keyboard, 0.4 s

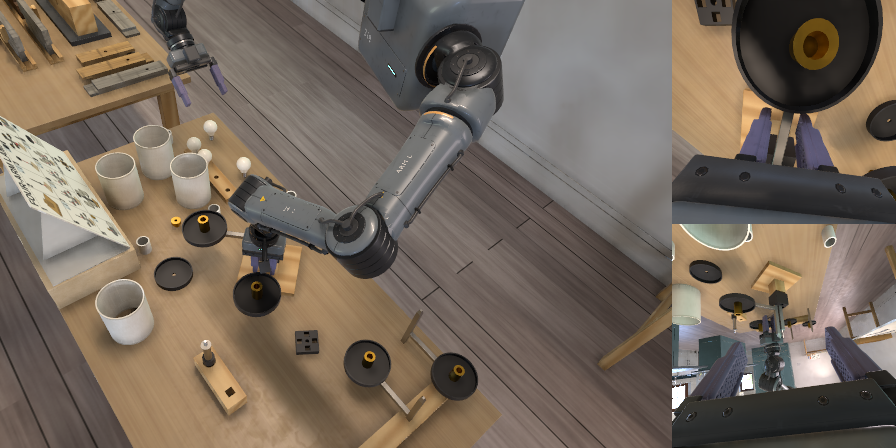R -246 797 1045, 49 62 -61, 79 0 62, 94. L -54 999 655, 1 100 -1, -100 1 9, 31. Base. Camera 1145, 10 77 63, 99 -12 0

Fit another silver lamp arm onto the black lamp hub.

L> d57 r38 s47 e21 z5
